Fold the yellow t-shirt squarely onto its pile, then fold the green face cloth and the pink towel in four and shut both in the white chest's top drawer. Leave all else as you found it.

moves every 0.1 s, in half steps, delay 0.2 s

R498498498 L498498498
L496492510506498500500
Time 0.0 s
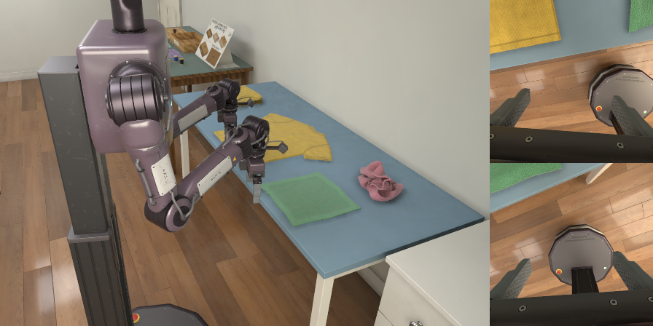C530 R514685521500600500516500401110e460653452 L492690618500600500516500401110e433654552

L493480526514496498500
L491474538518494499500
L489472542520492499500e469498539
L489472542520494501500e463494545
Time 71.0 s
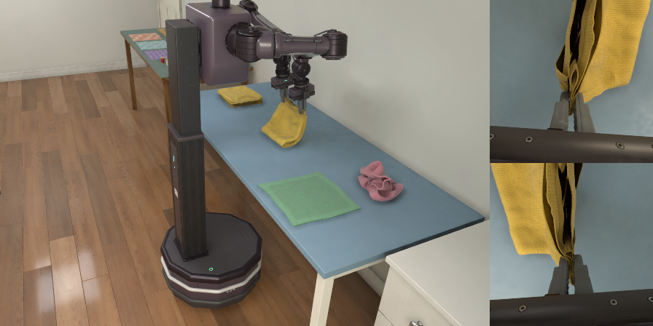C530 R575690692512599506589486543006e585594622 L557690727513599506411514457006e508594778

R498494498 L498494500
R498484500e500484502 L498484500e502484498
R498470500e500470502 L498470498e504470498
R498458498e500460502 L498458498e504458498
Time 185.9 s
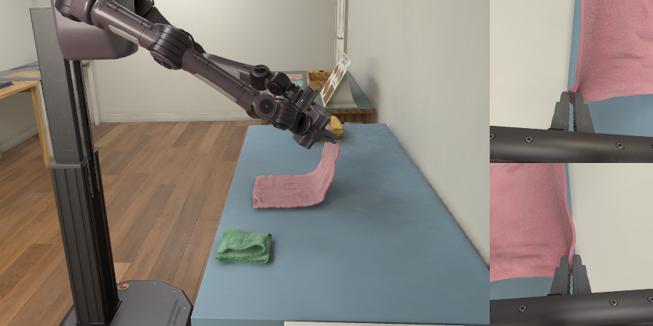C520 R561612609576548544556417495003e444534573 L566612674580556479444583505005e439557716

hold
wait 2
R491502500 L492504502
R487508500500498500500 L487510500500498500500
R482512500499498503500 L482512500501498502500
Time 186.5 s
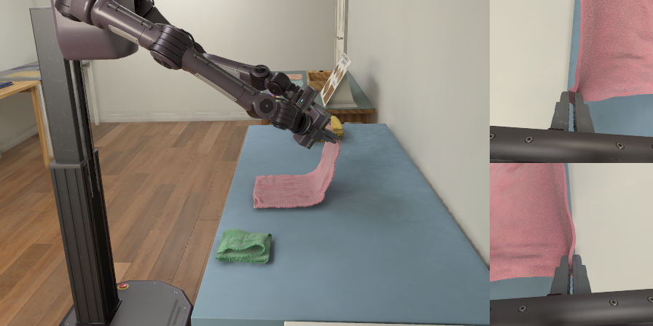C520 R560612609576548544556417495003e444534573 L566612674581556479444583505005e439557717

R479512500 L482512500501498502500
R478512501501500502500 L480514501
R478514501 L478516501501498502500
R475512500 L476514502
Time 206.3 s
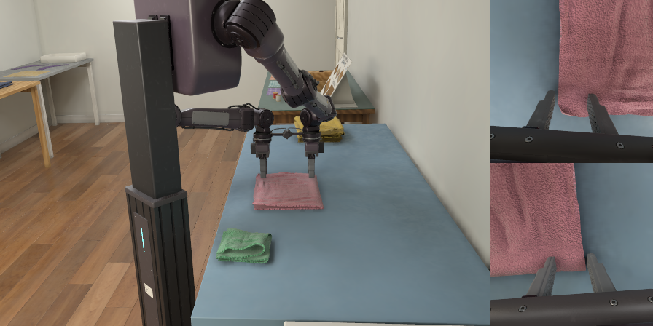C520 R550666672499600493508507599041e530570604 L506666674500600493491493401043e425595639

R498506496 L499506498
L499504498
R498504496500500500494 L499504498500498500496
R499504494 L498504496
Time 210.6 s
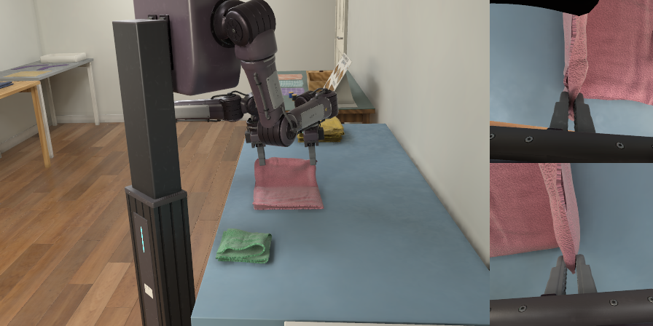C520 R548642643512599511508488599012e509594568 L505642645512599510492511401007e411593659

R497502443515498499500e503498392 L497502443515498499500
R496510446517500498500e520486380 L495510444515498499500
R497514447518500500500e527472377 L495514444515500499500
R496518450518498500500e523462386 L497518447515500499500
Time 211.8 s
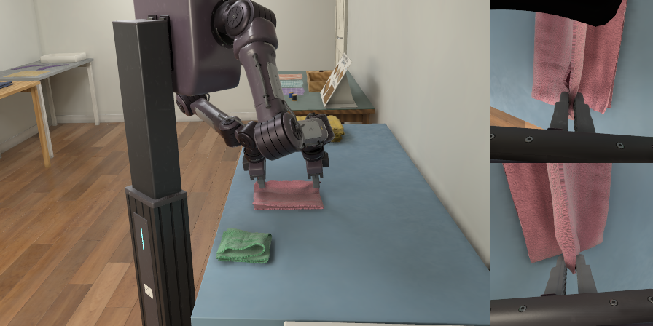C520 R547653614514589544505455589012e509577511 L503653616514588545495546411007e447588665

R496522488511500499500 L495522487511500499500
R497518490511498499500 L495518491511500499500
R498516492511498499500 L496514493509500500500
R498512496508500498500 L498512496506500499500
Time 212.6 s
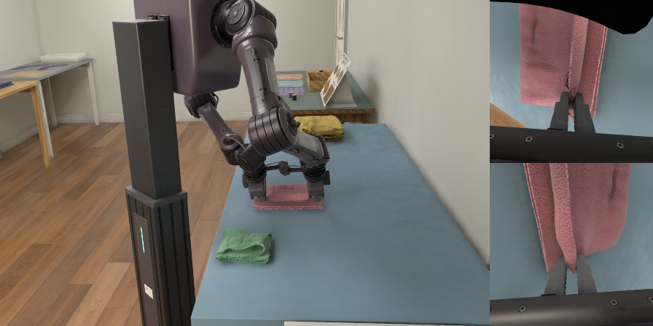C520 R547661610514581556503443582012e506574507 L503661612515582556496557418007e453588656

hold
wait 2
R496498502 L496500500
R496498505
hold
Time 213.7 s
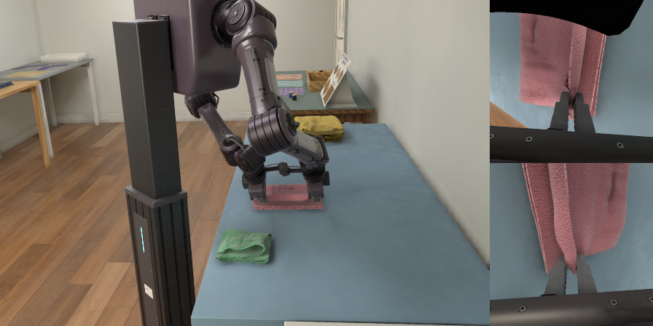C520 R546660611514581556504443582012e506574507 L503661612515581556496557418007e453588656

R497492499500500500522 L497492499500500500529
R497494499
R496496497 L499496498
R497496495496500500500 L498496496496500500500
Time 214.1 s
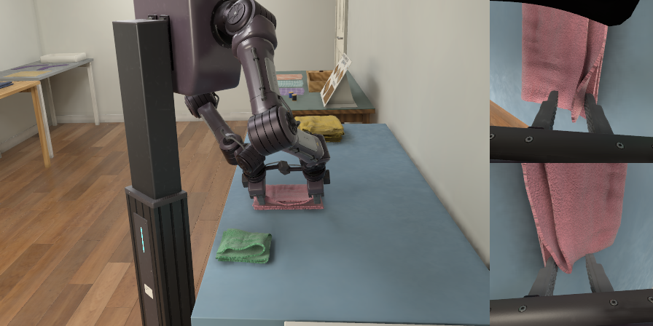C520 R546659610514581556504443582038e506574507 L503659612515582556496557418036e453588656

R497496495491500500500 L497498495493500499503
R498498492490500498500 L495500491491500500500
R496500488491500500503 L498498488489500501500
R496498484489502501500 L497498486489500501500
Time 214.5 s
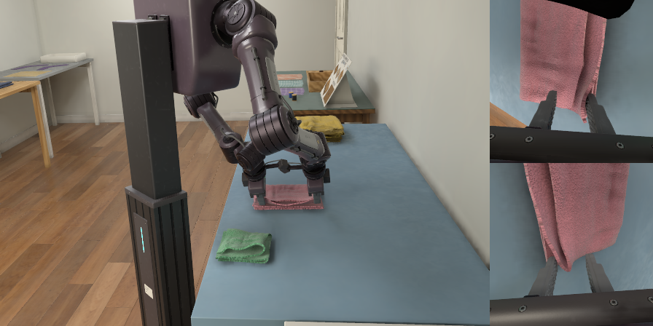C520 R546659609514585551504448585038e507573507 L503659610514585551496552415039e452589657

R497498481489502501504 L495498482491500500503
R496498480491500500500 L495498478491500500500
R497498477491500500500e497494495 L497498477491502500500
R495498473489500501500 L496500475491502500500
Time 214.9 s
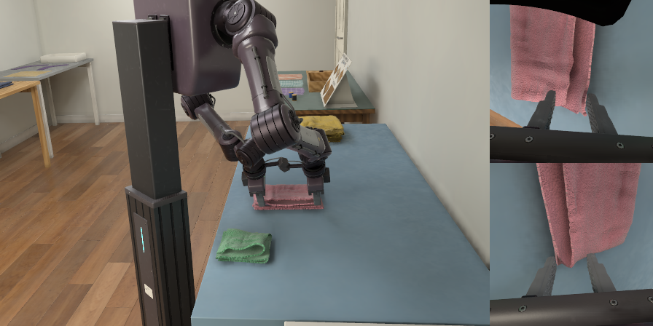C520 R546659604514588545505454589042e508572506 L502659606514588545495546411042e449590656

R495498473489500501500 L495500473489500501500
R496500471491500500500 L496498471489500501500
R496500471491500500503 L496498471491500500503
R497498481 L497500481
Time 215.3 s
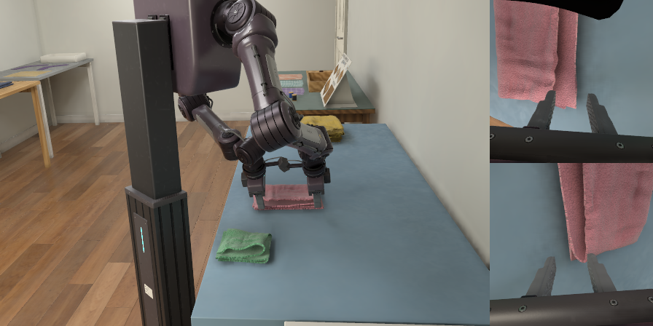C520 R545659598513591538505461592042e508570504 L502659600513592538494539408042e447591653

R497498495
hold
hold
hold
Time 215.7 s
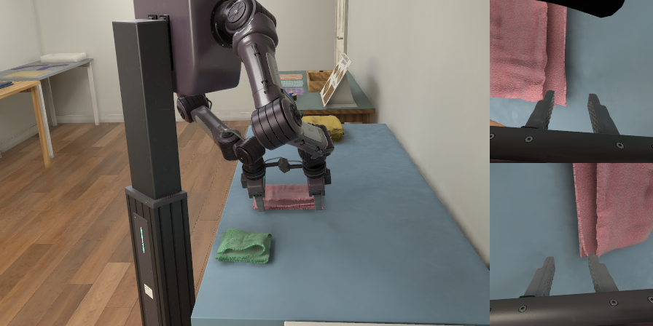C520 R545658597513592537505462592045e508569503 L502659598513592537494538408045e447591652

hold
R497480495497512504500 L496484502492490498500
R498462488493524508500 L496470505485478497500
R497458486491526509500 L494466506482474496500
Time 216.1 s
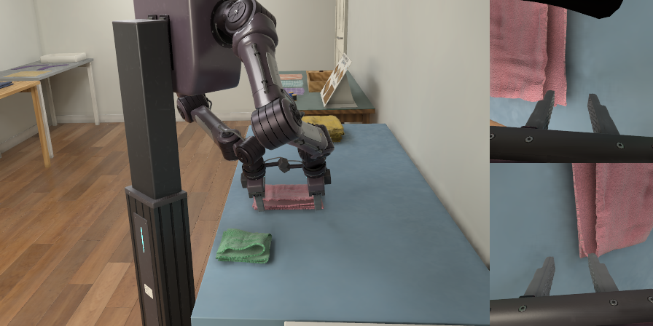C520 R545657596513593536509463592045e508569502 L502657598513593535498535407045e446591653

R498460488493526508500 L494470506482474496500
R500464484493526508500 L495478507482474496500
R501470481493526508500 L495484507485474497500
R501474481497526506500e481508503 L495492507488474495500
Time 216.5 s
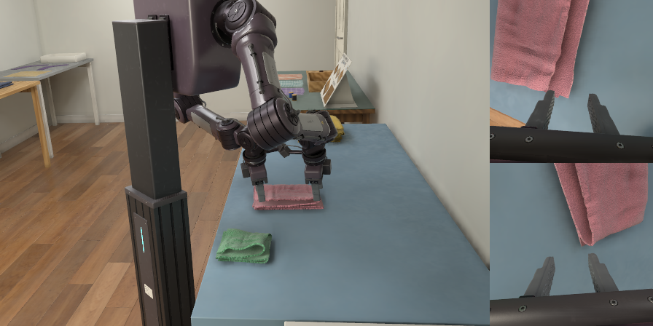C520 R545648593513595528530470590045e506569502 L501651600509597523518522404045e440592656

R500478479502526504500e473500496 L496498509491472496500
R498480476504526503500e472490490 L494500510492472498500
R501480472504526503500 L494500510494472497503
R503480471504526503500 L495498512494470497500
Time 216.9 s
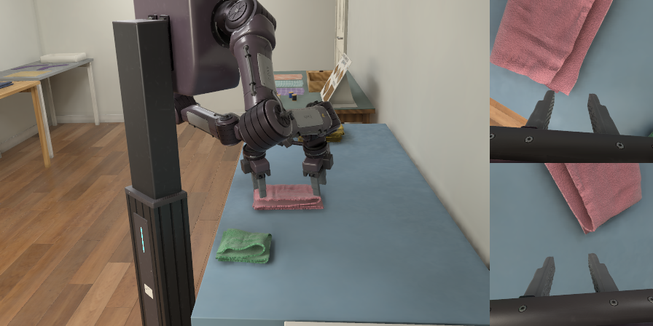C520 R546643588515596525549471582045e501569501 L500650602507598517538513408045e435593656

R503482471504524503500 L496498514494470497500
R502484470501524502500 L497500515494472497500
R502484470501526502500 L497502515494472497504
R505484470504526503500 L495500516494472497500
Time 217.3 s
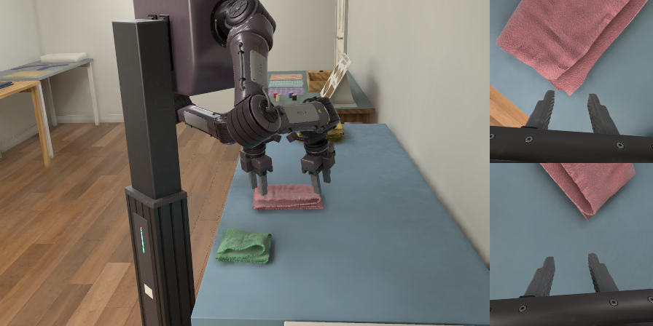C520 R547639581517595524564470571045e495565499 L500650604506599514558508419048e432594656

R505486470504526503500 L495500516493472495500
R504488473504526503500 L496500518493470495500
R505488475503526501500 L495502521494470497500
R507488478503526501500 L496502522494472497500
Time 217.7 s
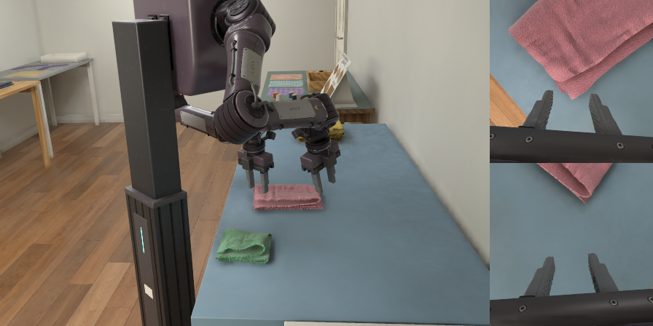C520 R548636575520595523578470555045e488563497 L499651608506599510575502434049e427594656

R506490481504526503500 L496502522494472497503
R509492486504526503500 L496502522494472497500
R510492490504526503500 L496502522492472498500
R509492495511526503500 L497502524494472497500
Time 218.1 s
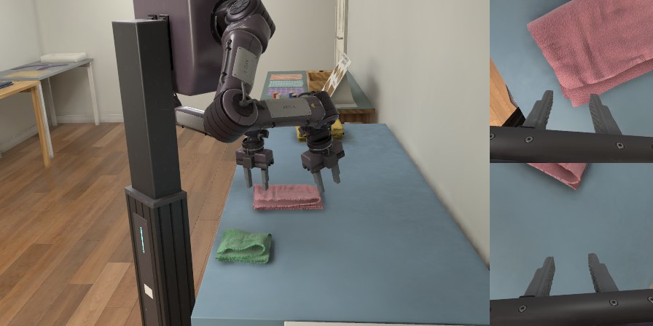C520 R550634570523595521588470537045e484563498 L499651613507600506588497452049e422594655

R511492499517528502503 L498504526494470497504
R511492503520530503500 L498504526494470497500
R511492508522530502504 L496504527493472495500
R513494511522530502500 L497504529493472495500
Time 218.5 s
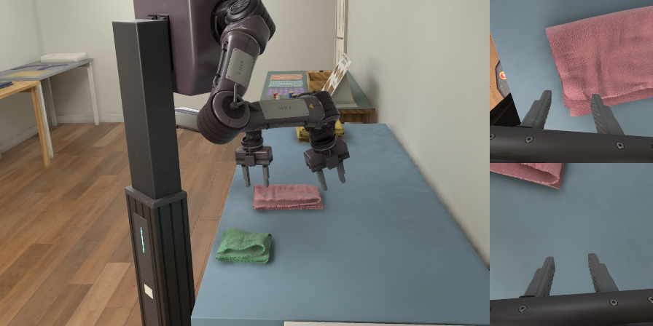C520 R553633570526593527594470514045e479564500 L499652619508600502596493473053e416594651

R515494515522530502506 L496506527494474497500
R517494518522530502500 L498504517497484499500
R516494521522530502500 L498500505500494500500
R519494526522530502500
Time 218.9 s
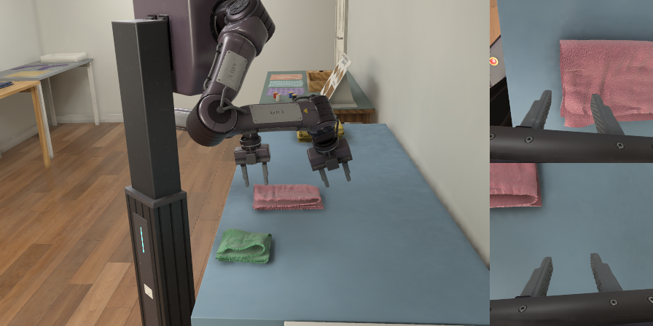C520 R557632573531588535595472487051e473567505 L499653624510599499599490491053e410594645

R519494531522530502504
R519494531522530502500e481526540
R521494534522530502500
R521496539522530502500
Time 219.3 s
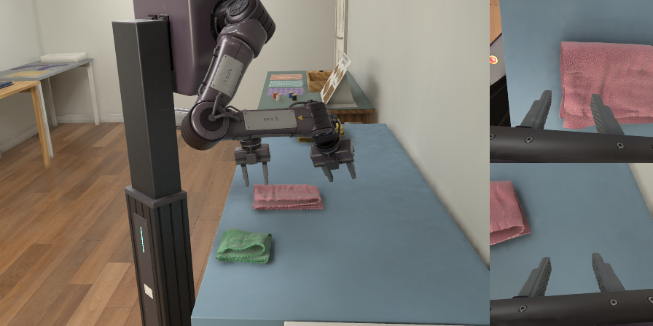C520 R562631580539582542588480458055e468572513 L499653624510599499599490492053e411594645

R520496542522530502503 L498500501
R521496543522530502500
R523496547522528502500
R525496550522528502500
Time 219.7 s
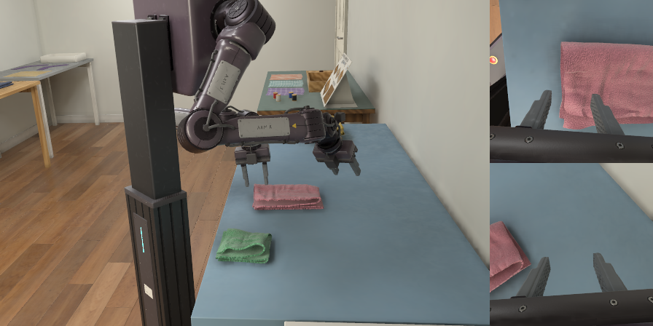C520 R567630588547576545578489438058e465578523 L499653624510599499599490492053e411594645

R521498548520528503500
R512498530513518502500
R503498510504506500503
hold
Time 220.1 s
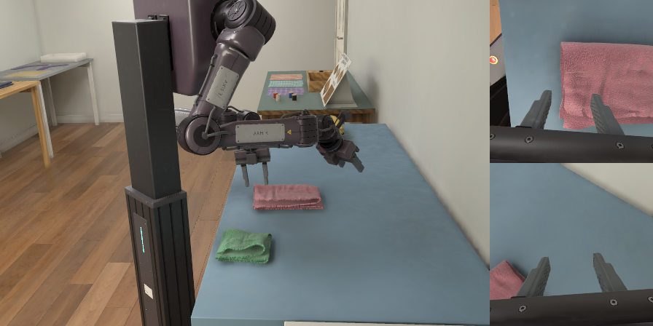C520 R572630598554571546565500424058e463582533 L499653624510599499599490492053e411594645

hold
hold
R497498499500500500503
hold
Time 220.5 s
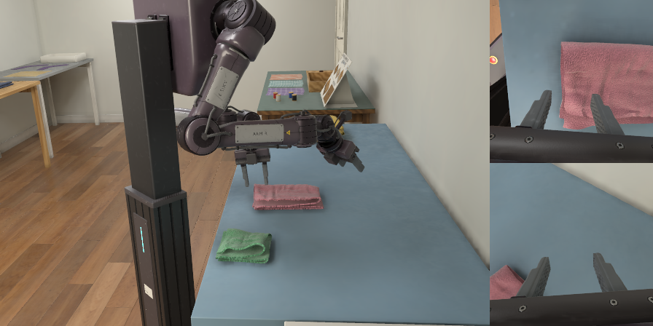C520 R572630598554571546565500424061e463582533 L499653624510599499599490492053e411594645

hold
L511504492499500503500
L528512485500500504500
L532514483501500506500
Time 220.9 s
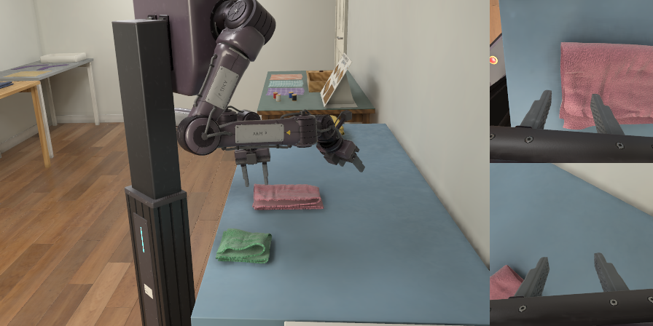C520 R572630598554571546565500424061e463582533 L501654623509600499599491492053e412594645

L528512485501500506500
L525512487501500506500
L518514488501500506500
L511512492499500507500
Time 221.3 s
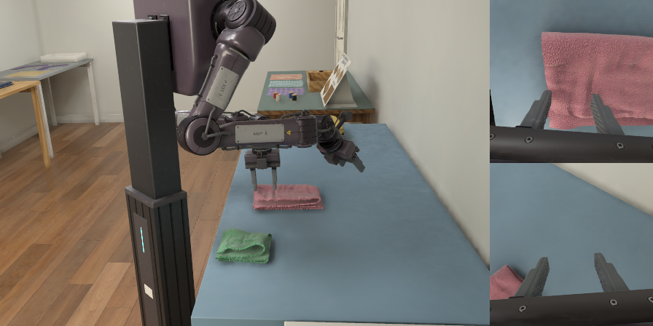C520 R572630598554571546565500424061e463582533 L507657620504600500600496492053e422595641

L506512494498500505500
L503516496
L498518496500500500500
L496516497
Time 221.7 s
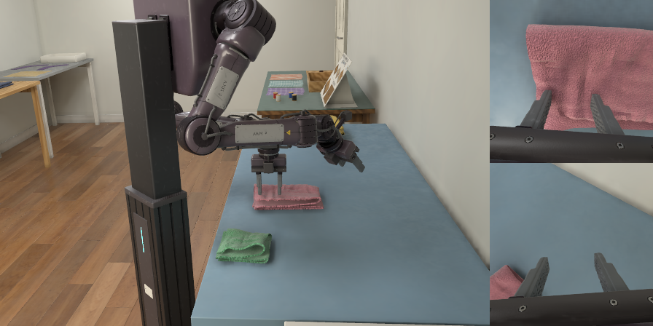C520 R572630598554571546565500424061e463582533 L509661619500600500600500492053e426595638

L497514499
L497514499
L498510501
L498506501
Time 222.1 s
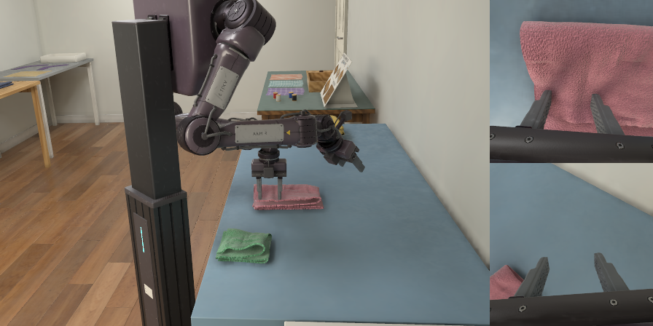C520 R572630598554571546565500424061e463582533 L509664618500600500600500492053e426595636

L497506499
L498506496
L496504493
L496504488
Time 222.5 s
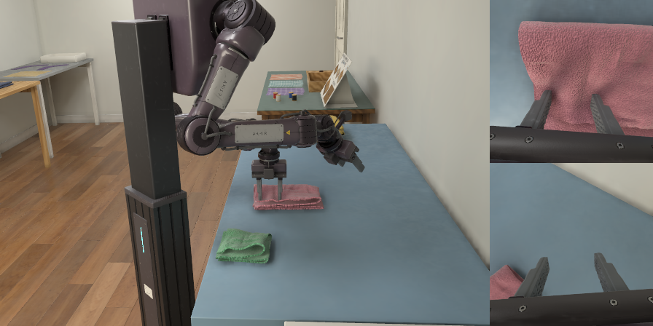C520 R572630598554571546565500424061e463582533 L509664618500600500600500492053e426595635

L495506482
L493504479
L494504480
L494506485
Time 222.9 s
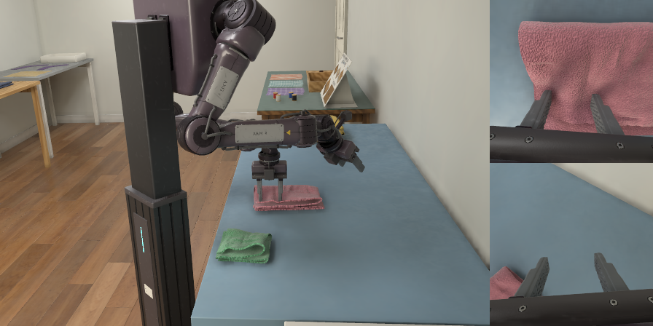C520 R572630598554571546565500424061e463582533 L509664615500600500600500492053e427595635

L493504488
L494500492
L494494497
L491484500
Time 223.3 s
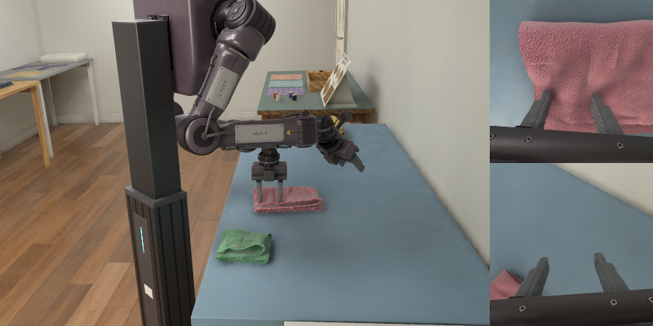C520 R572630598554571546565500424061e463582533 L509664613500600500600500492053e427595635

L490478503
L491478505
L490478507
L489482508501500497500
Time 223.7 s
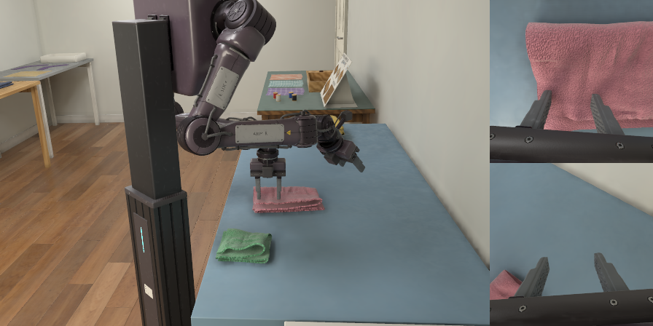C520 R572630598554571546565500424061e463582533 L507659614500600500600500492053e426595638

L488486511500500496500
L484488513499500494500
L483490518501500493500
L480492522501500493500
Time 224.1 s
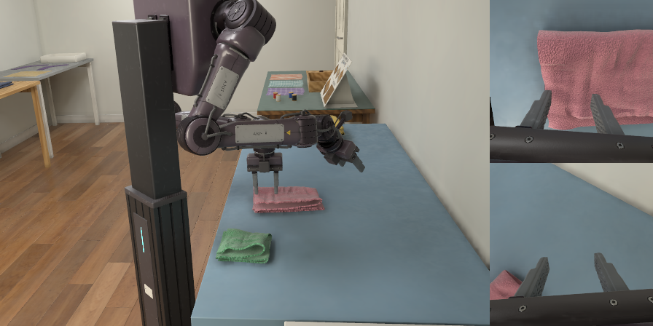C520 R572630598554571546565500424061e463582533 L505656616504600500600496492053e423595642

L477492526498500492500
L477494528498500492500
L477496528499500494500
L484498517
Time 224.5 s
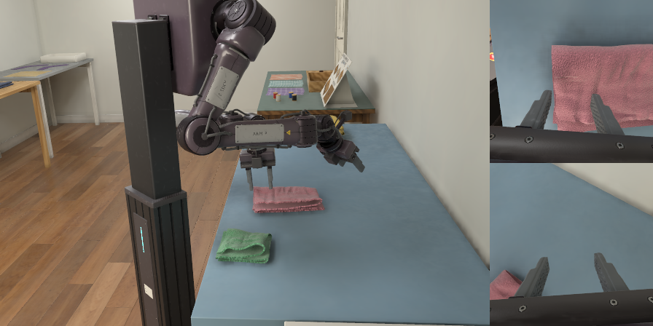C520 R572630598554571546565500424061e463582533 L500655622510600499599490492053e414594643

L494500506502500499500
hold
hold
hold
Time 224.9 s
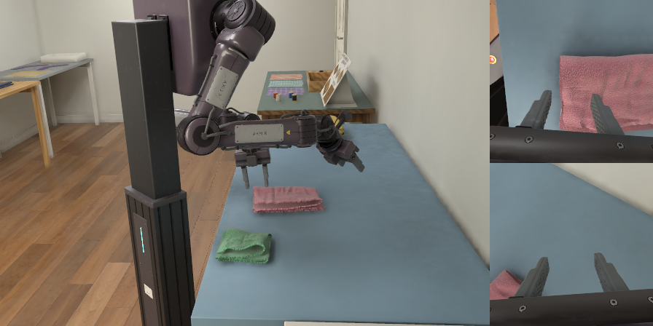C520 R572630598554571546565500424061e463582533 L499655624511599499599489492053e411594643

hold
R487504509496506505500 L487488498498500488503
R477508517490512512500 L476480497497500474504e419478455
R469508519490516515500 L468478499497500470500e401464442
R467510520490516515500 L468480499498500471506e403452445
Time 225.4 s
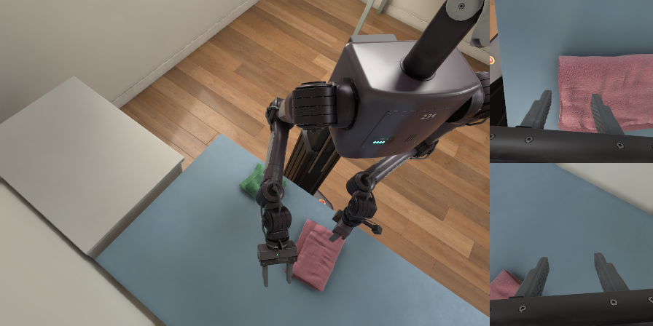C560 R548753289509573433401500487061e550704415 L607775338490599487442483420053e670714412

R532514517519516500500 L515484525476500516500e509444603
R531516514519516500500 L514488524474500517500
R530516516518516501500 L513492526474500517500
R529516517518514501500 L512494528475500518500
